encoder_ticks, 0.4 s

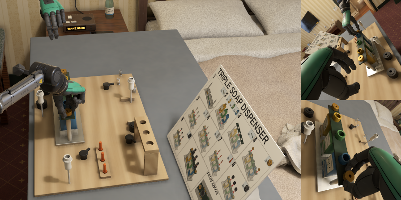R joints 135 55 -115 115 107 -47 0, 499 -97 129, 0 1 -100, 57 82 1, 19, tips 15 30 124, 23 64 125, 6 64 125, -10 40 64, -21 39 58. L joints 136 82 -110 100 143 -73 -66, 476 278 204, 13 -28 -95, -15 94 -30, 28, tips 15 -25 124, 24 -68 125, 7 -68 125, -10 -40 66, -21 -39 60. Torso joints 169. Base. Camera 483 -1174 902, 20 80 -56, 98 -22 4
3581,2677,739,3358,3266,1516,2046,19,15,30,124,23,64,125,6,64,125,-10,40,64,-21,39,58,3598,2978,796,3187,3678,1221,1296,28,15,-25,124,24,-68,125,7,-68,125,-10,-40,66,-21,-39,60,169,0,0,2048

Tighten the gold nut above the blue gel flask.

3668,2641,667,3430,3057,1500,2481,4,16,38,122,23,59,123,6,59,123,-10,40,60,-20,40,54,3598,2977,795,3186,3679,1221,1296,28,15,-25,124,24,-68,125,7,-68,125,-10,-40,66,-21,-39,60,169,0,0,2048
